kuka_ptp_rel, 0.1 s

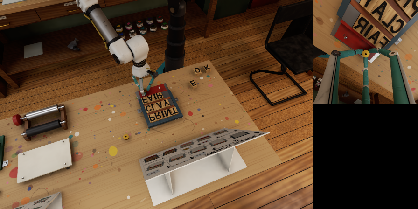R joints 69 123 -104 109 -87 55 -78, 146 -593 26, 2 2 -100, -48 -88 -3, 20, tips 0 -16 198, 15 8 198, -13 8 199. Torso joints 430. Base. Camera 559 -1060 839, -32 44 -84, 83 55 -3

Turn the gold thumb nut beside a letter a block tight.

PTP_REL {A1 -0.32, A2 -0.13, A3 0.06, A4 -0.11, A5 0.23, A6 -0.22, A7 12.64}
GRIP(4.3)
